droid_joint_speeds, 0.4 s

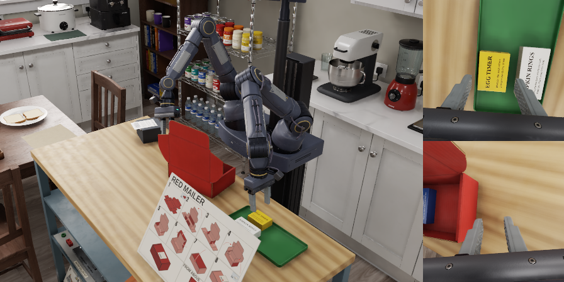R joints -9 21 -17 111 26 32 -44, 486 -172 133, 33 41 -85, 32 -89 -31, 30. L joints -25 57 -77 88 38 58 41, 491 406 88, 0 14 -99, 100 1 0, 62. Torso joints 561. Base. Camera 1497 1282 1075, -58 -66 -48, -76 65 2

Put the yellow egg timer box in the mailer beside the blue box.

[0.00, 0.00, 0.00, 0.00, 0.00, 0.00, 0.00, 0.73, 0.15, 0.10, 0.21, 0.08, 0.11, -0.27, -0.12, 0.43, 0.000, 0.000, 0.000, 0.000]
